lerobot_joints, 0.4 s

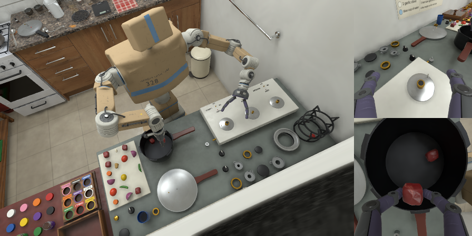R joints 105 21 -113 113 -70 5 18, 345 -180 924, 0 -1 -100, -95 32 0, 32, tips 0 -24 146, 0 24 146. L joints 29 57 -19 101 -59 6 144, 472 273 985, 49 -69 -53, -82 -58 0, 126, tips 0 75 146, 0 -74 147. Torso joints 527. Base. Camera 779 -244 1970, -43 19 -88, 54 84 -8
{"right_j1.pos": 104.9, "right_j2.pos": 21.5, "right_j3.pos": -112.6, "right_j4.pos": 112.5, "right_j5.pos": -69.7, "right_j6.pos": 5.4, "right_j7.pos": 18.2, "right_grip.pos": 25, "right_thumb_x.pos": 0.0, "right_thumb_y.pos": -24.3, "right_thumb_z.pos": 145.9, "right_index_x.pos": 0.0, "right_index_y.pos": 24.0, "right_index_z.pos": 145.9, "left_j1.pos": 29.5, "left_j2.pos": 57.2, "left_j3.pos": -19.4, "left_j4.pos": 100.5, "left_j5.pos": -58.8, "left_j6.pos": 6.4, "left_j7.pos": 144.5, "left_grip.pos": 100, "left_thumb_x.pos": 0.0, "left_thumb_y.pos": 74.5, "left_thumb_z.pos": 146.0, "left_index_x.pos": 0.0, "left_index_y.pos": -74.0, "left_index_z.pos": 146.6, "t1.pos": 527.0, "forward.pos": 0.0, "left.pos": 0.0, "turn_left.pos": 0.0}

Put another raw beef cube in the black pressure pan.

{"right_j1.pos": 93.8, "right_j2.pos": 16.4, "right_j3.pos": -116.7, "right_j4.pos": 103.5, "right_j5.pos": -64.4, "right_j6.pos": -3.5, "right_j7.pos": 14.3, "right_grip.pos": 13, "right_thumb_x.pos": 0.0, "right_thumb_y.pos": -16.0, "right_thumb_z.pos": 143.7, "right_index_x.pos": 0.0, "right_index_y.pos": 12.5, "right_index_z.pos": 142.3, "left_j1.pos": 29.5, "left_j2.pos": 57.2, "left_j3.pos": -19.4, "left_j4.pos": 100.6, "left_j5.pos": -58.8, "left_j6.pos": 6.4, "left_j7.pos": 144.5, "left_grip.pos": 100, "left_thumb_x.pos": 0.0, "left_thumb_y.pos": 74.6, "left_thumb_z.pos": 146.0, "left_index_x.pos": 0.0, "left_index_y.pos": -74.1, "left_index_z.pos": 146.5, "t1.pos": 526.9, "forward.pos": 0.1, "left.pos": 0.1, "turn_left.pos": 0.0}
